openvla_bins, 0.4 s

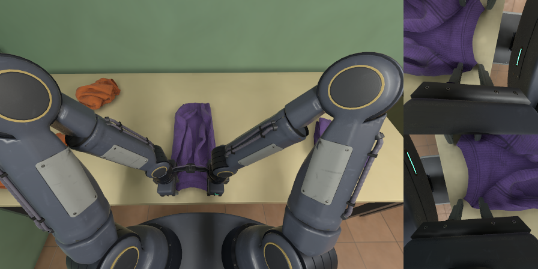R 30 194 672, -14 54 83, 0 -84 55, 37. L -98 195 671, 14 55 82, 1 83 -55, 37. Base. Head 0 54. Camera 680, 0 -58 -81

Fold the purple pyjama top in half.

128 129 130 128 128 128 85 129 129 130 128 128 128 85 128 128 128 128 128
